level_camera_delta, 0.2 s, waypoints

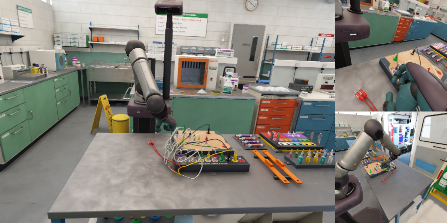R -8 406 953, -21 93 29, 74 -5 67, 11, tips 17 28 107, 17 66 108, 6 43 74, -10 40 66, -22 39 59. Base. Camera 506, 1 30 95, 100 -5 0

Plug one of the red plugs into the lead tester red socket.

R459537517511479513501t500499500i500500501m500500500r500500500l501500499 B500500500
